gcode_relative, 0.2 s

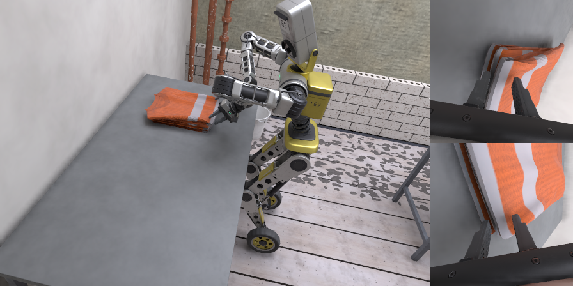R 396 -122 867, 71 2 -70, 70 1 71, 35. L 391 64 867, 71 2 -70, 70 2 71, 35. Base. Camera 220 1356 1778, 9 -77 -63, -98 -20 10

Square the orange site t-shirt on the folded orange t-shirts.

T1 G91 G1 X-10.9 Y-0.2 Z8.6 A-0.1 B2.4 C0.0 S37.0
T2 G91 G1 X-10.2 Y0.1 Z8.7 A-0.2 B2.3 C0.0 S37.4
